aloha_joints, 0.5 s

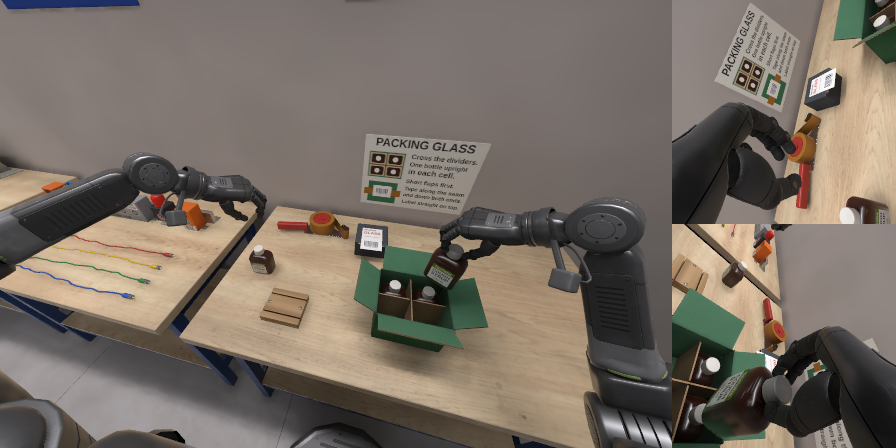R joints 41 29 -11 112 70 -92 -34, 470 -157 293, 31 13 -94, 30 93 23, 25, tips 15 24 124, 24 64 125, 6 64 126, -10 43 55, -22 42 50. L joints 78 82 -71 108 101 -47 -35, 472 341 301, 34 1 -94, -58 79 -20, 22, tips 15 -28 124, 23 -65 126, 6 -65 125, -10 -41 66, -21 -40 59. Torso joints 375. Base. Head 13 40. Camera 76 21 656, 74 18 -64, 23 -97 0
[1.363, 1.425, -1.234, 1.893, 1.768, -0.826, -0.604, 0.23, 0.015, -0.028, 0.124, 0.023, -0.065, 0.126, 0.006, -0.065, 0.125, -0.010, -0.041, 0.066, -0.021, -0.040, 0.059, 0.711, 0.505, -0.184, 1.956, 1.220, -1.602, -0.589, 0.26, 0.015, 0.024, 0.124, 0.024, 0.064, 0.125, 0.006, 0.064, 0.126, -0.010, 0.043, 0.055, -0.022, 0.042, 0.050, 0.375, 0.000, 0.000, 0.000, 0.233, 0.697]

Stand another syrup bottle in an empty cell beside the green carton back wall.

[1.362, 1.426, -1.234, 1.893, 1.769, -0.825, -0.605, 0.23, 0.015, -0.028, 0.124, 0.023, -0.065, 0.126, 0.006, -0.065, 0.125, -0.010, -0.041, 0.065, -0.021, -0.040, 0.059, 0.669, 0.402, -0.320, 1.969, 1.337, -1.610, -0.774, 0.10, 0.016, 0.047, 0.118, 0.022, 0.054, 0.122, 0.006, 0.054, 0.121, -0.010, 0.043, 0.056, -0.021, 0.041, 0.051, 0.375, 0.000, 0.000, 0.000, 0.232, 0.696]
